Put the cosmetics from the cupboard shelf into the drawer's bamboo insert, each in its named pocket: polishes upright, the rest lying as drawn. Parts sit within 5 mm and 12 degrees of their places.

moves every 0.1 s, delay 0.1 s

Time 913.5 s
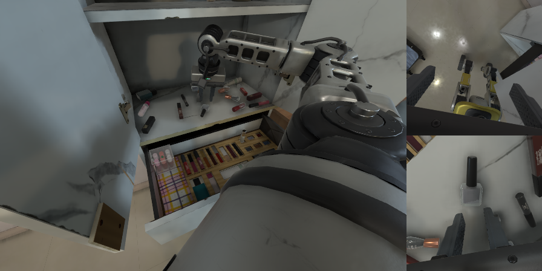C545 R502578380496597524400495500029e569533341 L407515255501600501557498582110e404486187 E450545

R456507525507482499500e465500514
R468507519505487499500
R480504512504492500500
R491503506502496500500
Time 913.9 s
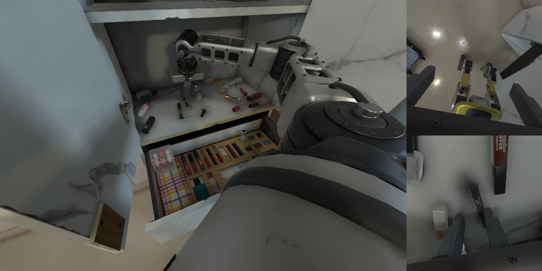C545 R481581391489595530405499468029e554533348 L407516255501600501557498582110e404486187 E450545

hold
hold
hold
hold
R501505500
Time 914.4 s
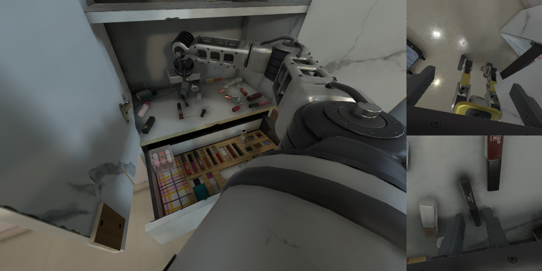C545 R478582393488594531406500465029e552533348 L407516255501600501557498582110e404486187 E450545

R501510500
R500511500
R500508500
R500504500
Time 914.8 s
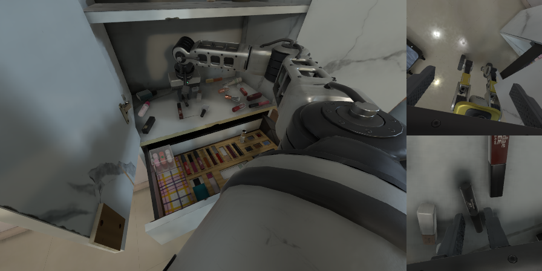C545 R478586393488594531406500465029e552534348 L407516255501600501557498582110e404486187 E450545

hold
R500500500
R500500500501500500481
hold
hold
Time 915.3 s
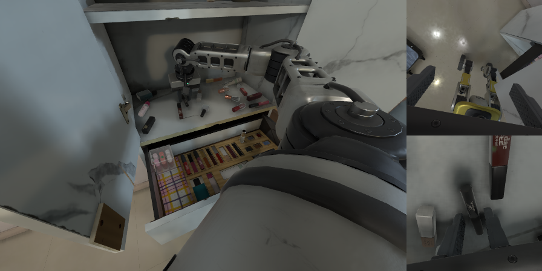C545 R478586393488594532406500465027e552534348 L407516255501600501557498582110e404486187 E450545

hold
hold
R500500500500500500496
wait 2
R500493500
R501486499
R507482495499503500500
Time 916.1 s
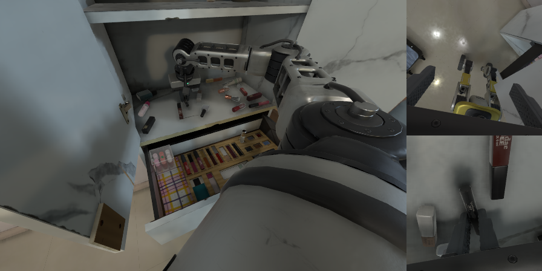C545 R479585393488594532406500465013e552534348 L407516255501600501557498582110e404486187 E450545

R517484490499507499500
R531488483499513499500
R543493475498518498500
R551496471498520498500
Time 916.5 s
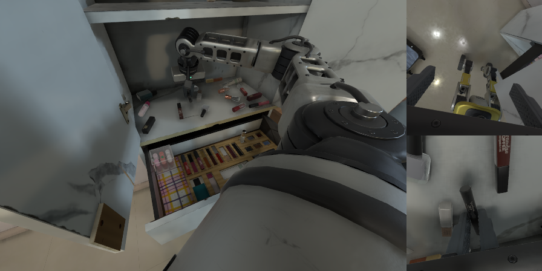C545 R486579389492594533403501475013e558533346 L407516255501600501557498582110e404486187 E450545

R553498469499521498500
R554500468499522498500
R553501467499522498500
R553503467499522499500
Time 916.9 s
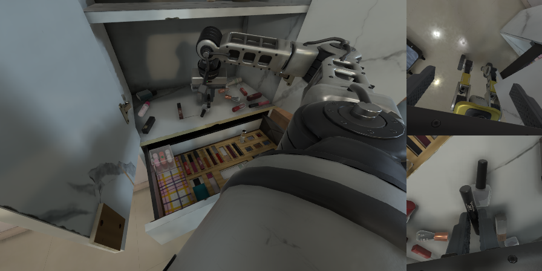C545 R508577376504595532400503506013e575532338 L407516255501600501557498582110e404486187 E450545

R553506467499522500500e539501465
R552510467499522501500e537503460 Le500502501
R551515468500522501500e536502456
R549522469500522502500e532499452
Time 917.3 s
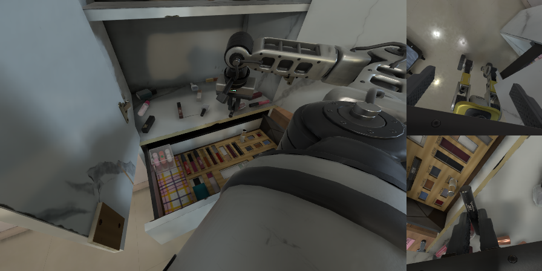C545 R528578364513595529406502533013e591531323 L407515255501600501557498582110e404486187 E450545

R546529470499523503500e527498451
R543534473499523502500e522498455
R540539476500522502500
R536544478500521501500
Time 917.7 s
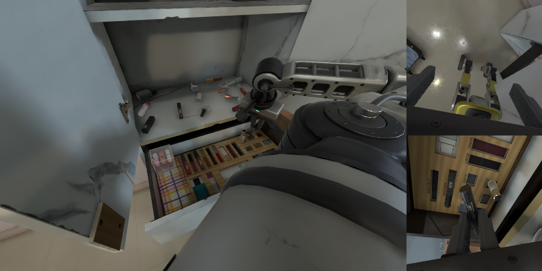C545 R551591349520595523425500566013e603531302 L407516255501600501557498582110e404486187 E450545

R532546480500521500500
R527544484501520498500e503504493
R523541486501517497500
R516531490501512497500
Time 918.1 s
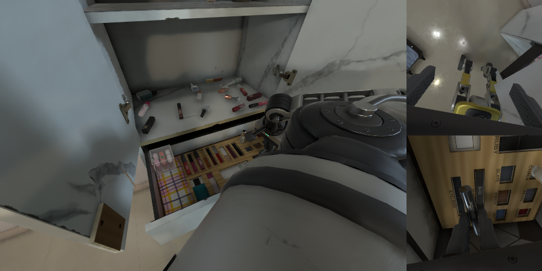C545 R565611341526595517449499586013e606531294 L407516255501600501557498582110e404486187 E450545

R510519494500508497500
R505509497
R501503499500501500500
R500500500
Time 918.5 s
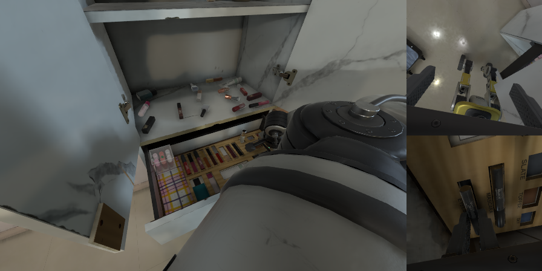C545 R570620337532594513461500592013e605532296 L407516255501600501557498582110e404486187 E450545

hold
hold
R500502500
R500505500
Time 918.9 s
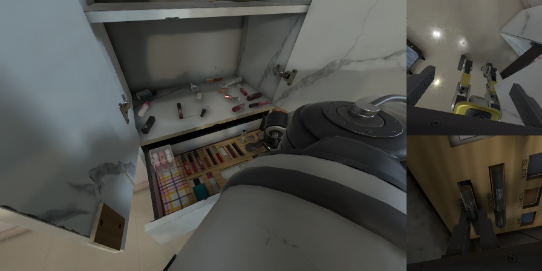C545 R570620338531594514461500592013e605532296 L407516255501600501557498582110e404486187 E450545

R500506500
R500504500500500500514
R500502500500500500512
hold
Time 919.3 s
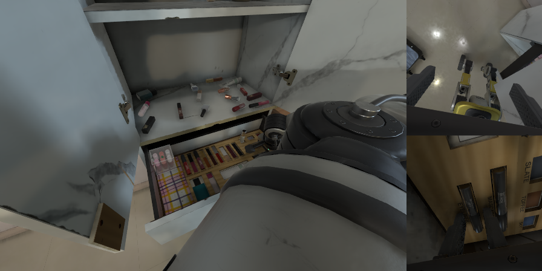C545 R570622338531594514461500592027e605533297 L407516255501600501557498582110e404486187 E450545

hold
hold
hold
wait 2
R500494500
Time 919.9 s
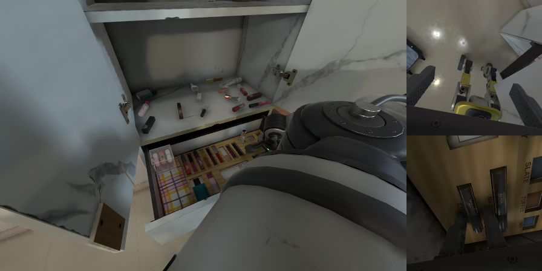C545 R570623338531594514461500592025e605533297 L407516255501600501557498582110e404486187 E450545

R499487500
R491477502499498500500e502499497
R481469505498495500510e500501504
R468464510497491500500e495502518
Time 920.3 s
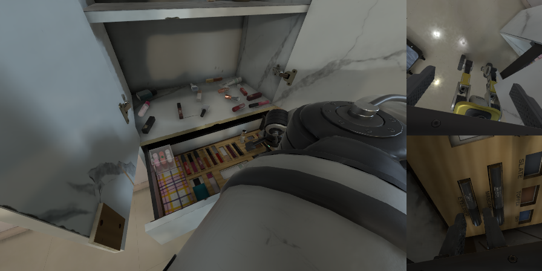C545 R568617338531594513460500592025e605532296 L407516255501600501557498582110e404486187 E450545

R458461513495489501500e488504533
R452461515493488502500e483505542
R450463516493487502500e478506546
R449465519492487503500e471505549
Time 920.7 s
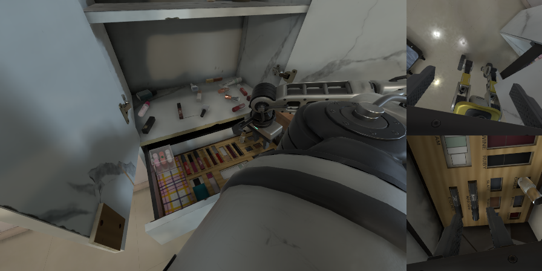C545 R552601343528595511447506584035e601533307 L407516255501600501557498582110e404486187 E450545

R448468520491487503500
R446472521491486504500
R444476521492486504500
R442482520492486504500
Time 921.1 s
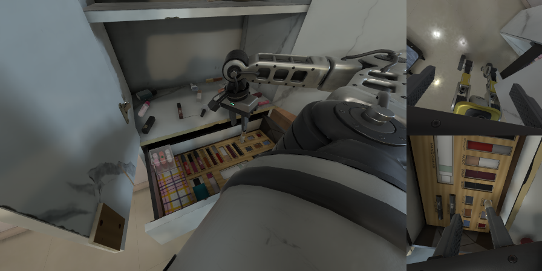C545 R529587351522598504430513571035e587534328 L407515255501600501557498582110e404486187 E450545

R441487519493485504500
R440492519494485505500
R438496518495485506500e449492523
R438499517496484508500e451492518
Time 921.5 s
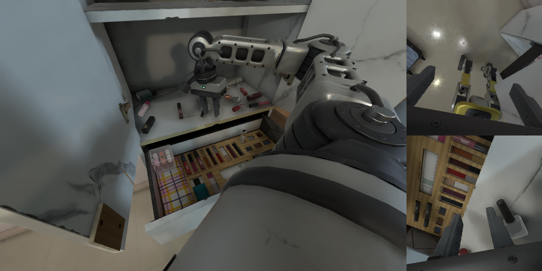C545 R504580360516599497416515552035e565531343 L407516255501600501557498582110e404486187 E450545

R438499516497484510500
R438500515495485511500
R437500515494485512500
R437500514491486513500
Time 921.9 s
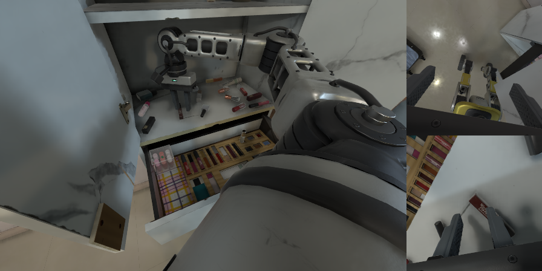C545 R477580366504600492405506530035e544529350 L407516255501600501557498582110e404486187 E450545

R439500512489487514500
R445500511489489514500
R453499510491491513500
R465500507493494511500
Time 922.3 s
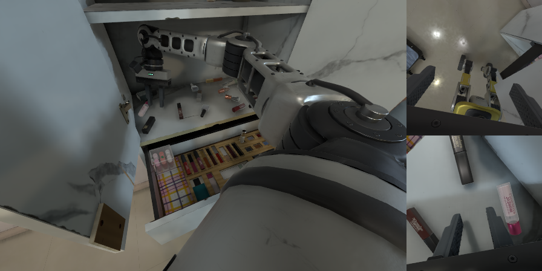C545 R451579371488596475401491511035e521531349 L407516255501600501557498582110e404486187 E450545

R476501505496496508500
R488501504498498504500
hold
hold
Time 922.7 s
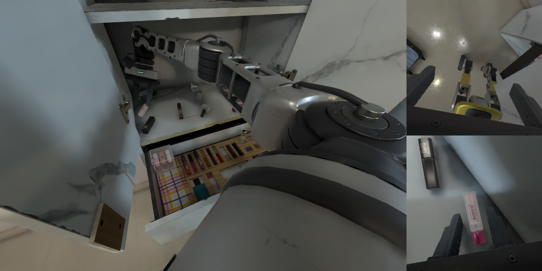C545 R439579373479592466402480505035e507532345 L407516255501600501557498582110e404486187 E450545

hold
hold
hold
R499508500
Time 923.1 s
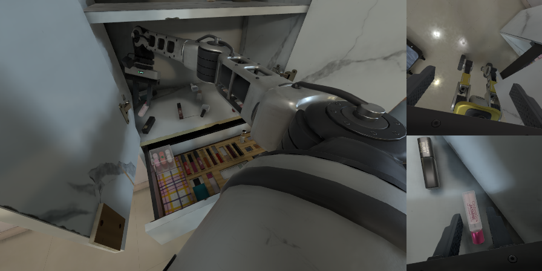C545 R439579373479592466402480505035e507532345 L407516255501600501557498582110e404486187 E450545

R499514500500501501500
R500515500
R500512501
hold
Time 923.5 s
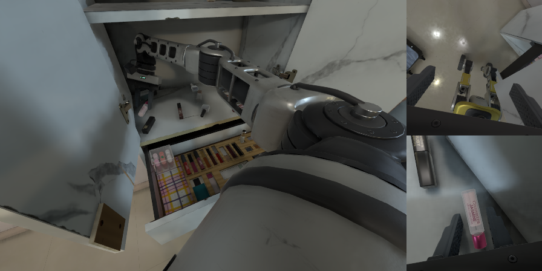C545 R439584373478592467402479506035e507534346 L407516255501600501557498582110e404486187 E450545

R500502500
hold
R501500500500500500481
hold
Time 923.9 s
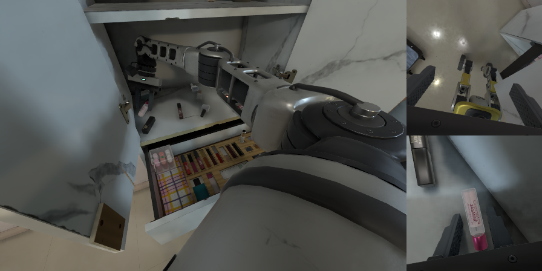C545 R439586373478592467402479506033e507535346 L407516255501600501557498582110e404486187 E450545

hold
hold
R500500500500500500496
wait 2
R499493500
R500486499
R505482496501499499500
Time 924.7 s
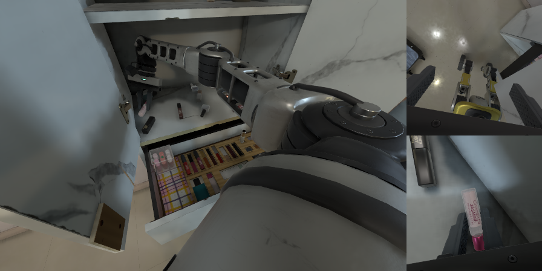C545 R439585373478592467402479506020e507535346 L407516255501600501557498582110e404486187 E450545

R513484491502498498500
R524490482503496496500
R534495473505495495500
R542498466505494494500
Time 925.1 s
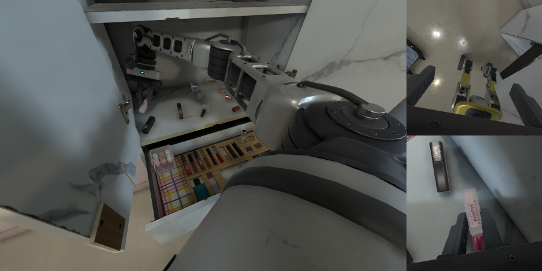C545 R445578369482593469402482503020e516532348 L407516255501600501557498582110e404486187 E450545

R547501462504493493500e550496503
R549503460502493493500e546496500
R549504459500493494500
R548507458499493494500
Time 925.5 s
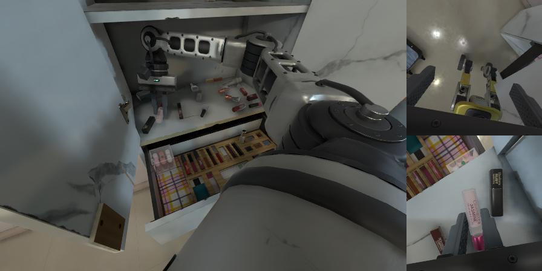C545 R464578354493597475401491492020e538530350 L407516255501600501557498582110e404486187 E450545

R546511458498493495500
R544516457498493496500
R543520458498492496500
R540527460498492497500
